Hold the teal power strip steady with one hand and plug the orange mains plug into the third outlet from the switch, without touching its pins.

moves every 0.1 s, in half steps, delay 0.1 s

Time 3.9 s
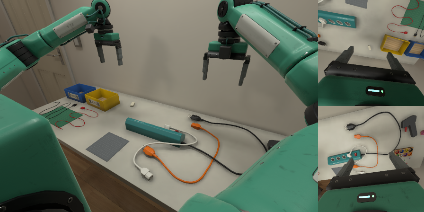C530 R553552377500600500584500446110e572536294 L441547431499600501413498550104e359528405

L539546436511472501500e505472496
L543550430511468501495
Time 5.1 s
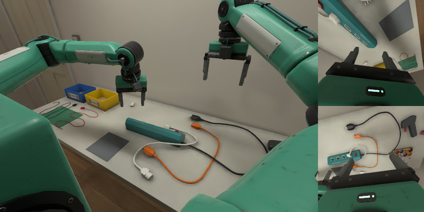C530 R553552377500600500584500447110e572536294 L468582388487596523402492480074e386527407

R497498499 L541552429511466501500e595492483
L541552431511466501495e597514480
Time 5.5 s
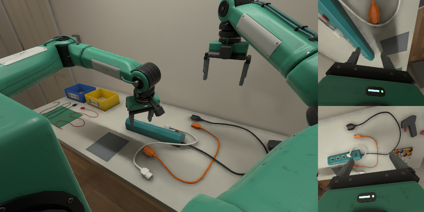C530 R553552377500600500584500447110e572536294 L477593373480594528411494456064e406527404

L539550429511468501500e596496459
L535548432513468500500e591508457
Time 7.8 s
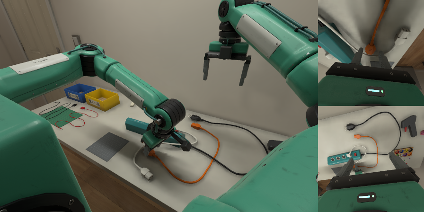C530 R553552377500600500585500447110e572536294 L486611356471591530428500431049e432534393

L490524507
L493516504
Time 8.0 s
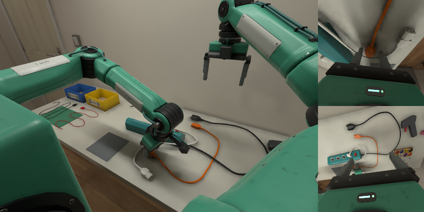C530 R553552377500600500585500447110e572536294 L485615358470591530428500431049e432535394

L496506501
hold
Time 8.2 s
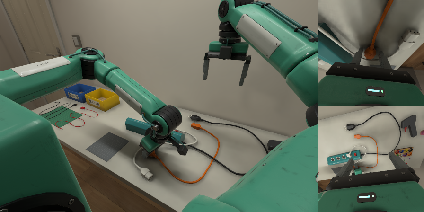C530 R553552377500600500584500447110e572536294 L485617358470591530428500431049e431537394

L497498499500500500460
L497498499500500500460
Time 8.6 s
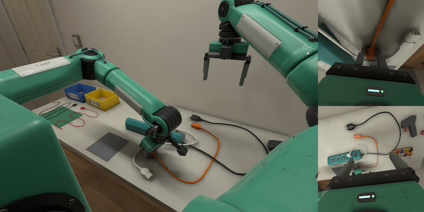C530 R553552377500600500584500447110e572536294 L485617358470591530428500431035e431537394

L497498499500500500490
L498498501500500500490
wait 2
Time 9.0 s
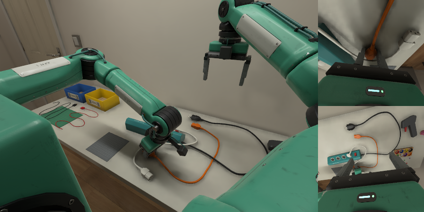C530 R553552377500600500584500447110e572536294 L485617358470590530428499431035e431537394

L497498499
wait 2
L502496493
L508496487
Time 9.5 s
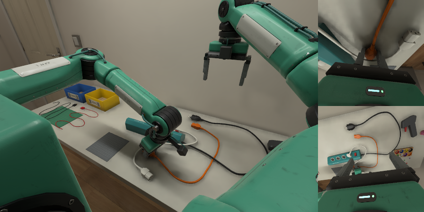C530 R553552377500600500584500447110e572536294 L485617358470590530428499431035e431537394

L518494478
L525490471499498498500
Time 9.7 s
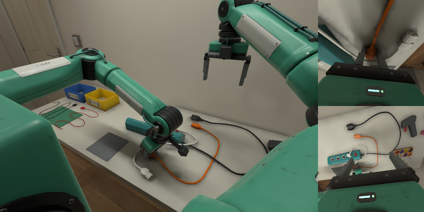C530 R553552377500600500584500447110e572536294 L486617357470590530428499431035e433537394

L519472479498494494500
L508456493497488490500
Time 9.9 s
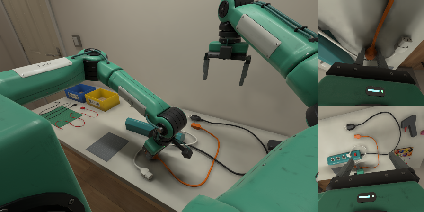C530 R553552377500600500584500447110e572536294 L488616354470591530428500430035e435537392

L500450508493480485500
L497454518490474482500
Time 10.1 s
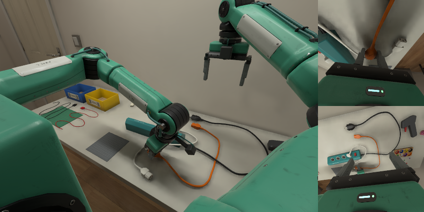C530 R553552377500600500584500447110e572536294 L490612353472592528431501427035e435535392

L496456522488470481500
L497458524489470478500
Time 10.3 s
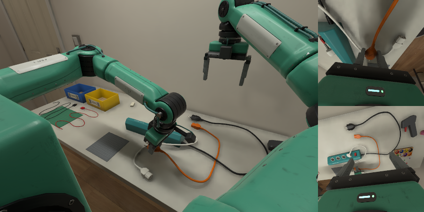C530 R553552377500600500585500447110e572536294 L490607355476595522439503421035e430533395

L499464530489470478500
L496468535490470480500
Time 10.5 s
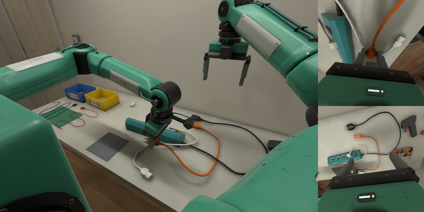C530 R553552377500600500584500447110e572536294 L490603358482597516449504414035e423532398

L495476539490470480500
R496500499500500500494 L497482545489470478500
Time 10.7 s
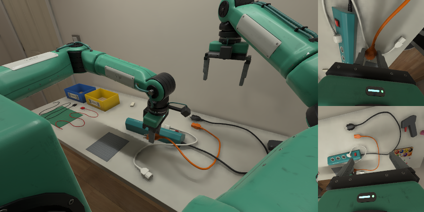C530 R553552377500600500584500447110e572536294 L490599361487599510459504409035e417532401

R484506501503500501500e500498500 L497488549489472478500
R465516503504500505484e503490495 L496488554489470478500
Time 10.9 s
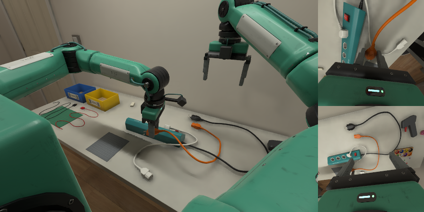C530 R553553377500600500584500447105e572536294 L489597366494600505469503405035e409533404

R439530505505498511500e504484492 L496490554489470478500
R418542507509498514484e504488492 L496490554491470478500
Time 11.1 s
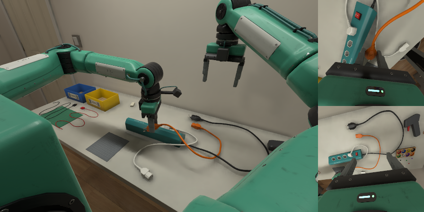C530 R550554377498600502585502447088e572535293 L489596372502600501480501402035e402534406

R406550508510498518500e501508497 L496492554492470480500
R402552510510498520484 L496490556490470480500e444518507
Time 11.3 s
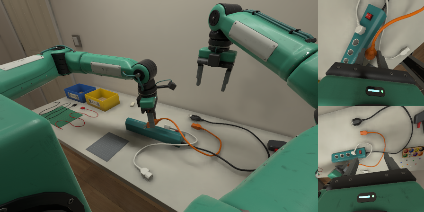C530 R541559378493600505585508447072e573534292 L489596378510599498492499400035e395536407

R400554510510498520500 L497490558489470478500e443516505
R399552513512498517484 L497490558489470478500e443516505
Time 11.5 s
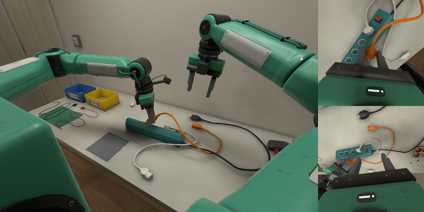C530 R531565379486599508584516449056e573536292 L488595384518598496502495400035e388538408

R399554511512498517500 L496490556489470478500
R402550510512498519484 L496488556491470478500
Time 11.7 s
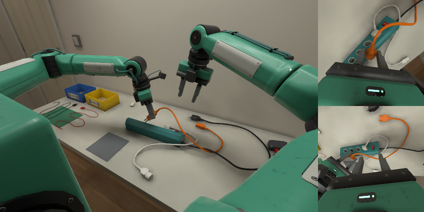C530 R520571381480597512583523450040e572541294 L488594390526596494513490401035e382540408

R404552509510498520500 L498488555491470478500
R407554510510498518488 L498488555489470478500
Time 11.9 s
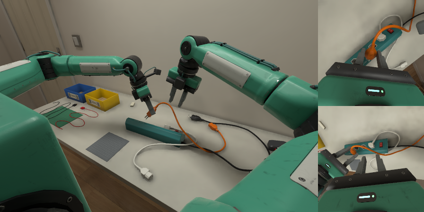C530 R510577382474595516582531452024e571546296 L488593397534594494523485404035e376542408

R421554508509498516500 L496496547489470478500
R437556507509498514495 L496504535489470478500
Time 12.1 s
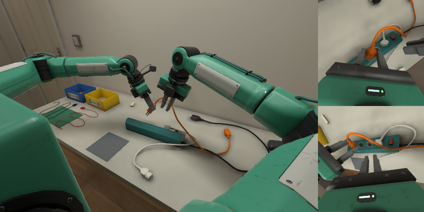C530 R500583383467593519580538453012e568552298 L487592403542590494532479408035e371544408

R460558506509500514500 L497520516490472480500
R476556505508500512495 L498528501492474482500
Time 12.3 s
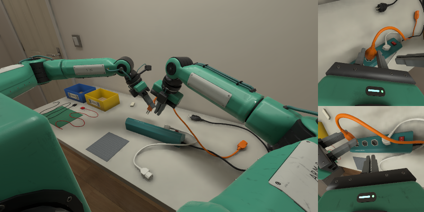C530 R493589384462590521578543455004e567558299 L487593407550587496540473412035e367546407

R490544503 L498524492493480485500
R494528500503500503500 L498516492495486489500
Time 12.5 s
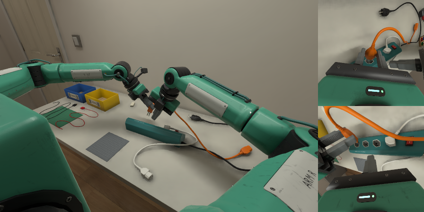C530 R490595385458588524576548456000e566564298 L487596407556583498546467418035e363549406

R496512499503500503500 L498506494
hold
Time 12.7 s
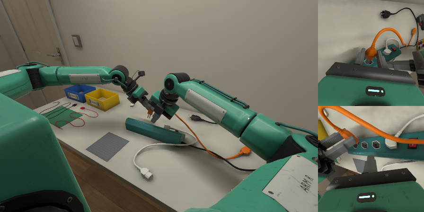C530 R489599385457587524576549457000e566566297 L486598407559580500549464421035e361551406

hold
hold
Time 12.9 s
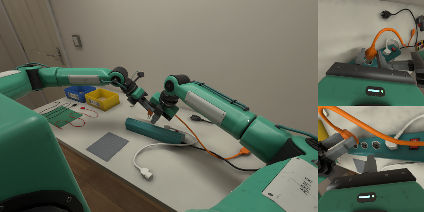C530 R489599386456586525575550457000e566567297 L486598407560580500549463421035e361552406

hold
hold
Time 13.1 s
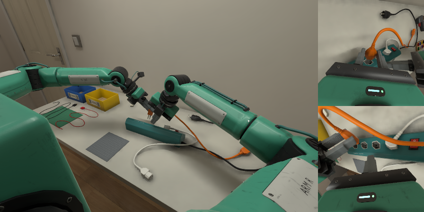C530 R489599385456586525575550457000e566567297 L486598407560580500550463421035e361552406

L501498497500498500500
R501496496 L503498497
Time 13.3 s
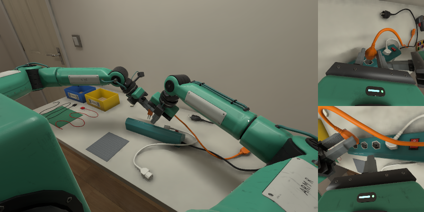C530 R489599385456586525575550457000e566567297 L486598407560580500550463421035e361552406

hold
hold
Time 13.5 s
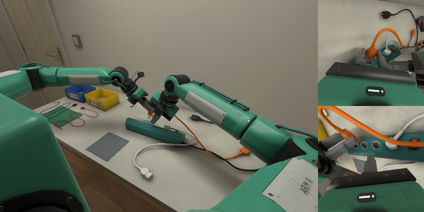C530 R489599385456586525575550457000e566567297 L487598406560580500550463422035e361552406

L499498498
hold
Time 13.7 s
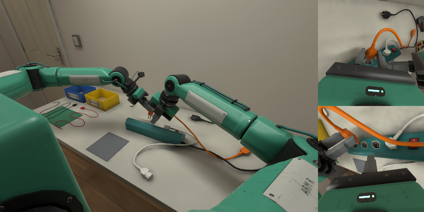C530 R489599385456586525575550457000e566567297 L487598406560580500550463422035e361552406

R499508498
R499526496500498500500
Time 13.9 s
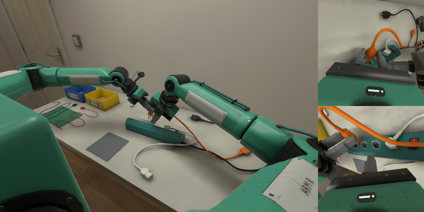C530 R489599385456586525575550457000e566567297 L487598406560580500550463422035e361552406

R501536496
R501534496
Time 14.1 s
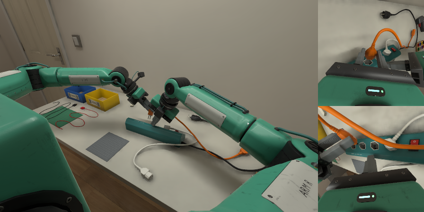C530 R489603385456586524576550458000e566568296 L487598406560580500550463422035e361552406

R501528497
R501536497
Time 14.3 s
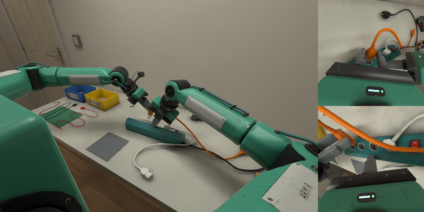C530 R489604385456586526575551459000e566569296 L487598406560580501550463422035e361552406

R501538497
hold
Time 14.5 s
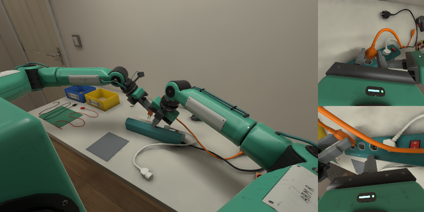C530 R489604385455585526575552459000e566570295 L487598406560580501550463422035e361552406

hold
hold
R501540497 L498510492
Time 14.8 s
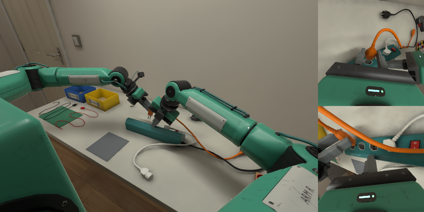C530 R489604385455585526575552459000e566570295 L487598406560580501550463422035e361552406

L493520485
R501542497 L492524482500498500500e497504499
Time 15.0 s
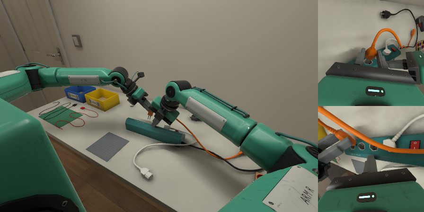C530 R489604385455585526575552459000e566570295 L486599406560580501550463422035e361552406

L493520485
R501540497 L495514489
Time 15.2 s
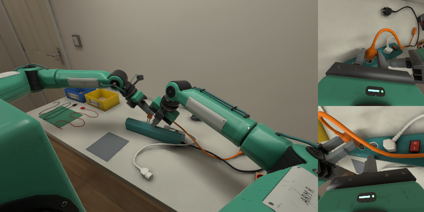C530 R489604385455585526575552459000e566570295 L485602403560580501551463422035e360553405

L495512491
L498508494
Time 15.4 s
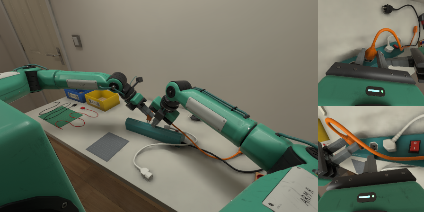C530 R489604385455585526575552459000e566570295 L485604402560580501551463422035e360554405

hold
hold
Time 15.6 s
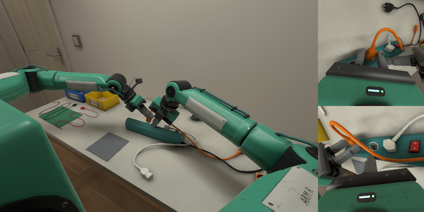C530 R489604385455585526575552459000e566570295 L484605401560580501551463422035e359554405

hold
hold
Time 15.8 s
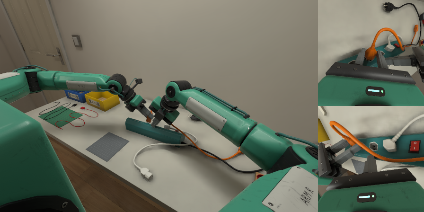C530 R489604385455585526575552459000e566570295 L484605401560580501551463422035e359554405

hold
L503500501
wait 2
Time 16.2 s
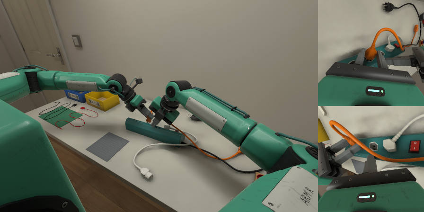C530 R489604385455585526575552459000e566570295 L485605402560580501551463422035e360554405

L501500502
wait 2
L500504500
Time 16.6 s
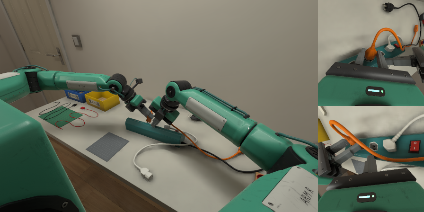C530 R489604385455585526575552459000e566570295 L484605402560580501551463422035e360554405

L498506501
L497508499
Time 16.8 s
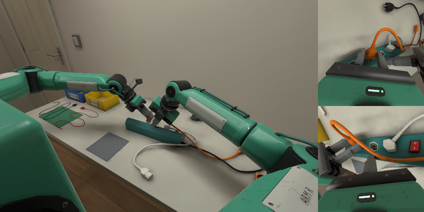C530 R489604385455585526575552459000e566570295 L484605402560580501551463422035e359554405

L498508494
L498510492
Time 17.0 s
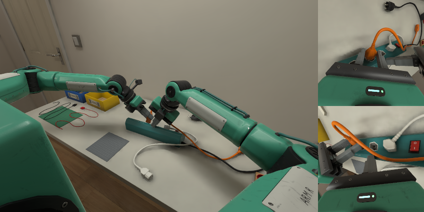C530 R489604385455585526575552459000e566570295 L484606401560580501551463422035e359555405

L496510493
L499508496500500500500
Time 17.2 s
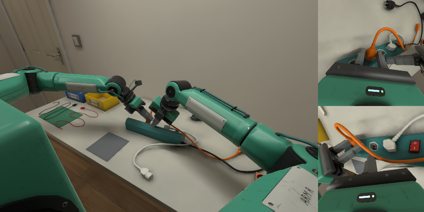C530 R489604385455585526575552459000e566570295 L483607401560580501551463422035e359555405

hold
R501538497
hold
L499506498
L498510494
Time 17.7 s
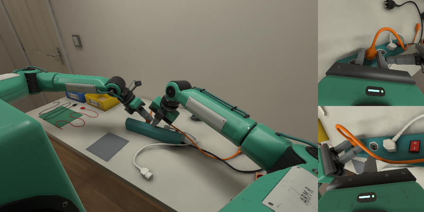C530 R489604385455585526575552459000e566570295 L483607400560580501551463422035e358555405

L498514492
L497518490499502503500
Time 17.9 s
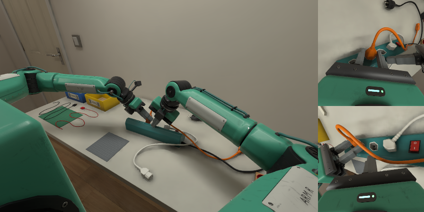C530 R489604385455585526575552459000e566570295 L483607400560580502551463422035e358555405

L495518489
L498516492499500503500
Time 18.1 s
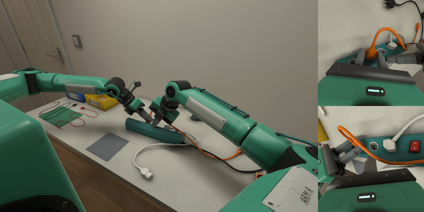C530 R489604385455585526575552459000e566570295 L483608400560580501550463422035e358556405

hold
L498512494
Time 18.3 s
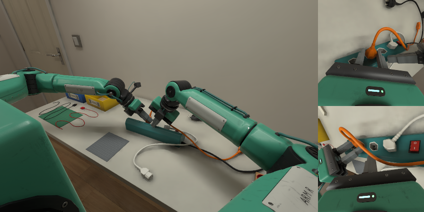C530 R489604385455585526575552459000e566570295 L483608399560580502550463422035e358556405

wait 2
L499508496
L500504500499500503510
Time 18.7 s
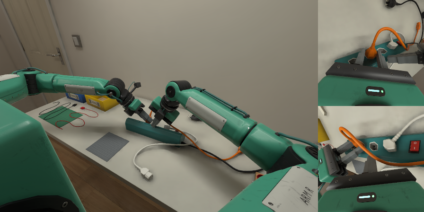C530 R489604385455585526575552459000e566570295 L483608399560580502550463422035e358556405

L502504499499500503505
L503500501
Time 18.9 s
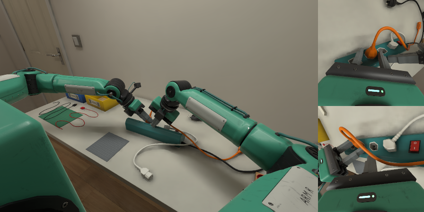C530 R489604385455585526575552459000e566570295 L483609399560580502551463422045e358556404

L505488509
L509480514
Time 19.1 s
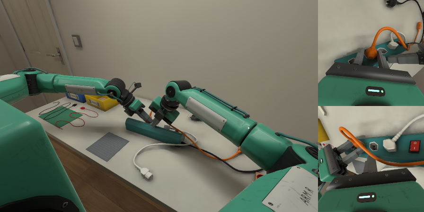C530 R489604385455585526575552459000e566570295 L483609400560580501551463422040e358556405

L507486510
hold
